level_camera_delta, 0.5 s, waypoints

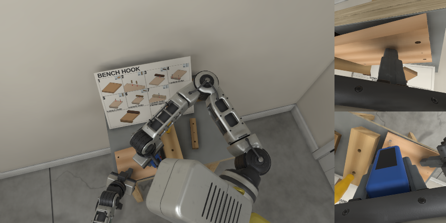R -57 1052 318, 12 99 4, -65 11 -75, 42. L -165 1212 309, 24 69 69, -94 -1 34, 0. Base. Camera 1253, 0 90 44, 100 0 0

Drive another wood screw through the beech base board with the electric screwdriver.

R501513501499501500490 L501507499498500500501 B500500500
